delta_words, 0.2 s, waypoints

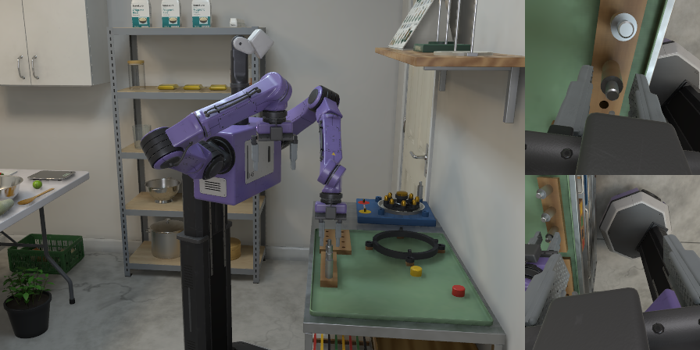R 32 347 1435, 0 100 0, -99 0 -11, 94. L 206 614 1532, -2 98 -17, -99 0 12, 38. Base. Camera 705, 0 25 97, 100 0 0

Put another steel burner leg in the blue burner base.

R right 0 L down 18 tipaway 0 B500500500
